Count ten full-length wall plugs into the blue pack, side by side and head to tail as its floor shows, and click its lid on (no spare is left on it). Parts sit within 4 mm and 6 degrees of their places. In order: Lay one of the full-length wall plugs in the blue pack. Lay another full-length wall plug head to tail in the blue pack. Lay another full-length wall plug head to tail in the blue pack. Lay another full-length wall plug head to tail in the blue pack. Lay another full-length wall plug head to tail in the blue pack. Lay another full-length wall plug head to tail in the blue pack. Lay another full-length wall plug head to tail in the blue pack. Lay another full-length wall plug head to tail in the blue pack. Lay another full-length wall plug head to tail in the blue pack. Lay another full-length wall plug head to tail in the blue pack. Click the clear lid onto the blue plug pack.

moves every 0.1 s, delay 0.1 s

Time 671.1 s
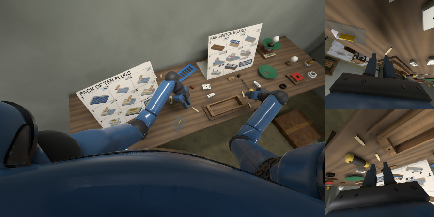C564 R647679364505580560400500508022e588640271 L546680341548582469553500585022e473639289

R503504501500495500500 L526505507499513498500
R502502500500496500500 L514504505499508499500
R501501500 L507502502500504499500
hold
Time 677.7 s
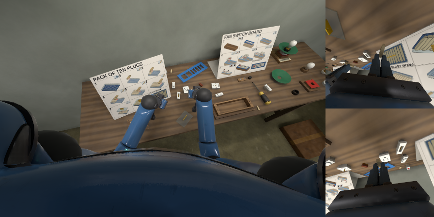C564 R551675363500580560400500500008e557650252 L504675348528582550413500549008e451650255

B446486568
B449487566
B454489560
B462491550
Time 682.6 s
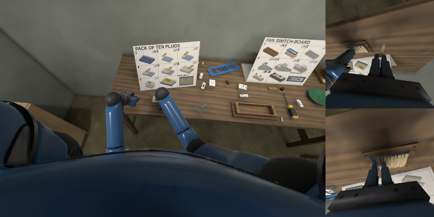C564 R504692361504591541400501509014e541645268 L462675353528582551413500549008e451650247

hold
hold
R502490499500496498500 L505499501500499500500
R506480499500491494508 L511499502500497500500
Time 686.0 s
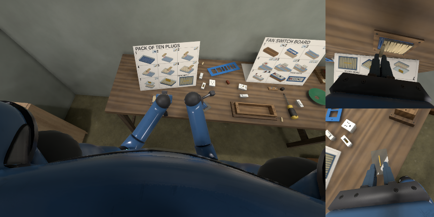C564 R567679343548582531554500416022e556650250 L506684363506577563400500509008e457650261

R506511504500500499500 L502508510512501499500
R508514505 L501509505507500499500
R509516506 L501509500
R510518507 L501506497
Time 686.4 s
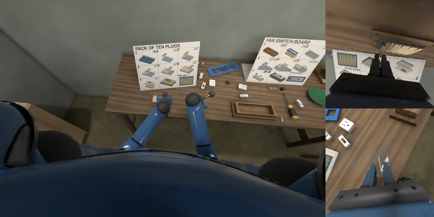C564 R569683345549582530554500416022e556650250 L507688367507565576400500509008e456650259

R511518507 L500503497
R509515506 L499502498
R506510504 L499503499
R503505502
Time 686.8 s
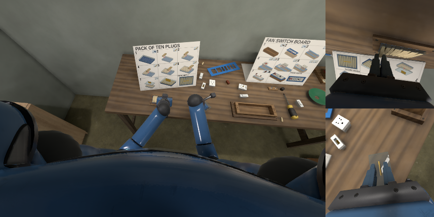C564 R573691347549582530554500416022e556650251 L507690366507565576400500509008e455650258

R502502501 L500501499
R501501500
R500500500
R500500500500500500478 L500500499500500500506
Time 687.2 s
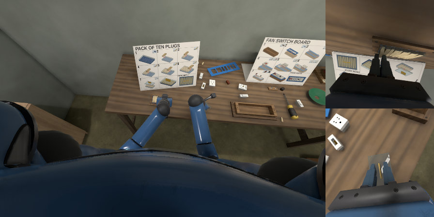C564 R574693348549582531554500416022e556650251 L507690366507565576400500509008e455650258

hold
hold
hold
hold
hold
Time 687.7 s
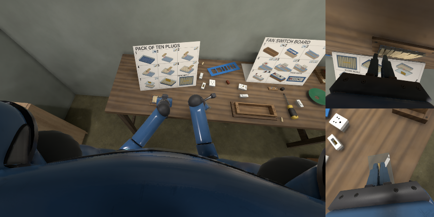C564 R574693348549582531554500416003e556650251 L507691366507565576400500509014e455650258

hold
hold
R499489500502504503500 L499490501
R497478500505509506500 L495480501500500500508
R495476500507516511500 L484474502
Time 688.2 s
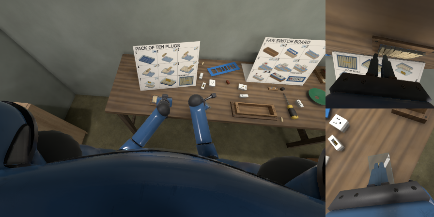C564 R574691348548582531552502414002e556650251 L507689366507565576400500509014e455650258

R493479500510522516500 L472473505
R490480501510525518500 L463477507
R487481502509525518500 L459482508
R486481503509526517500 L457486508
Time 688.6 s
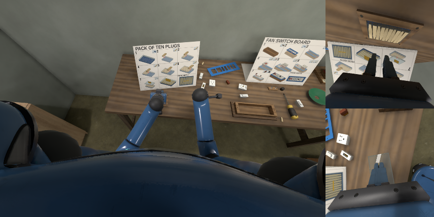C564 R571681349538588529521522405002e556649255 L496678368507565576400500509022e452650255

R485483502508527517500 L456488508
R483484503506527518500 L456491508
R482485503505527518500 L457494508
R480486504505527517500 L462499507
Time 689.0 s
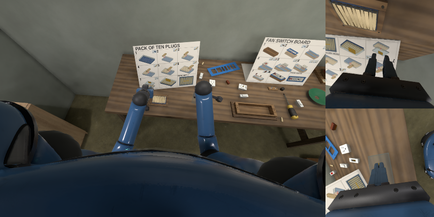C564 R564673350525593527474533409002e556648260 L477673372507565576400500509022e451651252

R479489503504528517500 L470502505
R478491504502528517500 L481504503
R477492504501528516500 L489504502
R476494504500529516500
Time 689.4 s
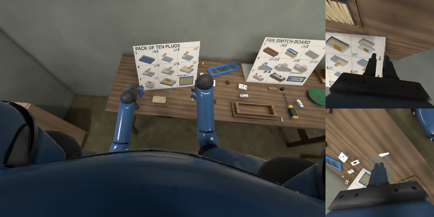C564 R555668351511596525432526431002e555647265 L463673374507565576400500509022e450651252

R476497504499529516500 L499500500
R476498505498529516500
R476500505497529516500
R475501505496529516500 L500500500
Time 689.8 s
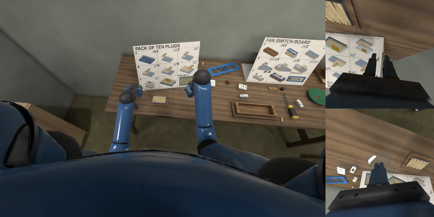C564 R544666353498598521405505468002e554645270 L462674375507565576400500509022e450651252

R475502504496528515500
R476503504494528515500
R476504505493529515500
R477505505492529514500
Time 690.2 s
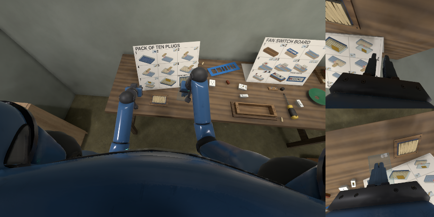C564 R533668355484597518402482512002e553644273 L462674375507565576400500509022e450651252

R477506504491528514500
R477506504490528514500
R477506504489528514500
R477506504487528513500
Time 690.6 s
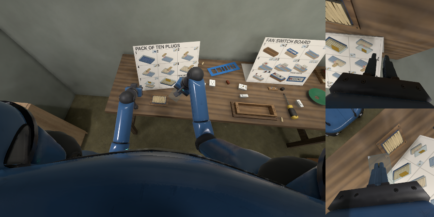C564 R523670357470594514423468555002e552643275 L462674375507565576400500509022e450651252

R478507504486527513500
R478508504486527512500
R478509504485526512500
R478509504484526512500
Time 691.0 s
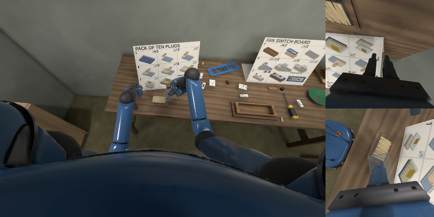C564 R513674359458590510459471587002e551642278 L462674375507565576400500509022e450651252

R480509504483525511500
R483509503485521509500
R487508502488516507500
R491506502492511505500
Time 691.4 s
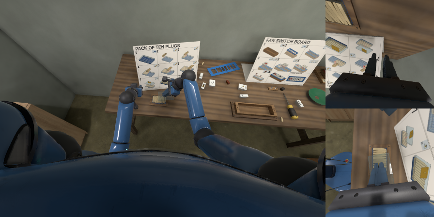C564 R504678361446584506497491600002e550641280 L462674375507565576400500509022e450651252

R494504501495507503500
R497502500
hold
hold
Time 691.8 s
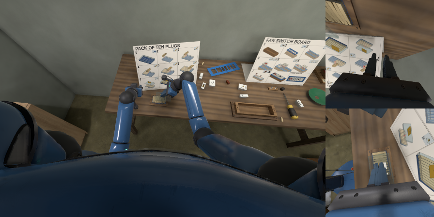C564 R501680362443582505509500600002e550641280 L462674375507565576400500509022e450651252

R492508501
R484516501
R483517501
R487515501
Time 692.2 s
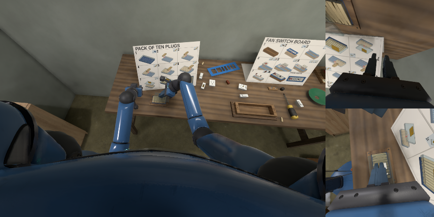C564 R498683362443582505509500600002e548640281 L462674375507565576400500509022e450651252

R493511501
R498507500
R500505500
R501505500
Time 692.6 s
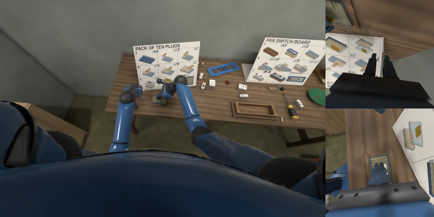C564 R494689362443582505509500600002e547640282 L462674375507565576400500509022e450651252

R501507500
R500508500
R500510499500500499500
R500513499
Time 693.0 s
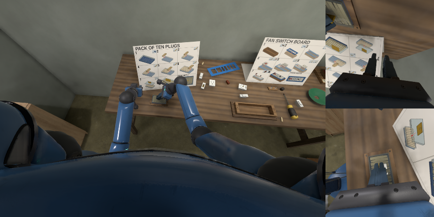C564 R494691363442582506509500600002e547640283 L462673375507564576400500509022e450651252

hold
R500513499 L500502502499500500500
hold
hold
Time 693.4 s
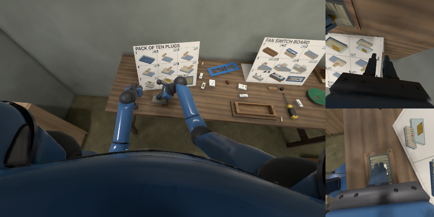C564 R494691364443582506509499600002e547640283 L462674375507565576400500509022e450651253

hold
R500506499
R500501499499500500519
R500500499
L500499500
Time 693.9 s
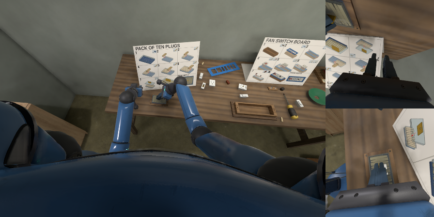C564 R494691363443582505509500600002e547640282 L462674375507565576400500509022e450651252

hold
hold
hold
R501498500
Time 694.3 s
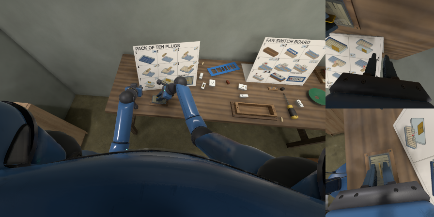C564 R494691362443582505509500600021e547640282 L462673375507565576400500509022e450651252

R502487499
R505476497500500500531
R512467492
R520462486
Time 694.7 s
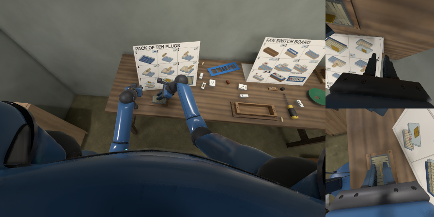C564 R495685362443582505509500600021e548640281 L462674374507565576400500509022e450651252

R525462483
R527466482
R524472484
R520478487
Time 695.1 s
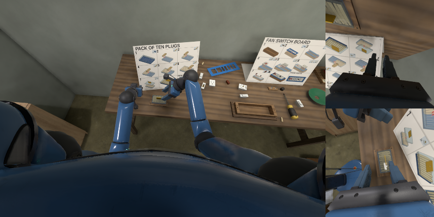C564 R505669355443582506509499600052e552643276 L462674375507565576400500509022e450651252

R513485491
R507492494
R504497497
hold
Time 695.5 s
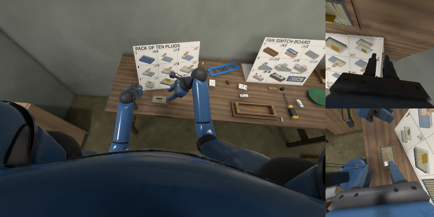C564 R511662351443582506509500600052e554644274 L462674375507565576400500509022e450651252

hold
hold
hold
hold
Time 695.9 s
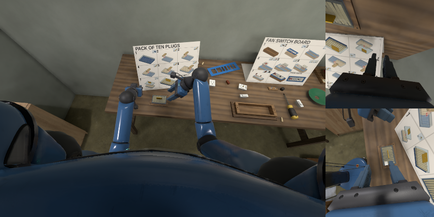C564 R512662350443582505509500600052e554644274 L462674375507565576400500509022e450651252

hold
hold
hold
hold
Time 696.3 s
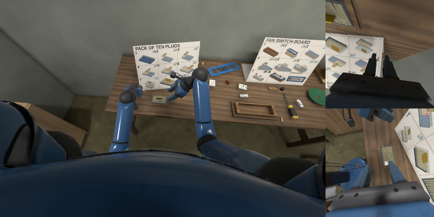C564 R512662350443582505509500600052e554644274 L462674375507565576400500509022e450651252

done
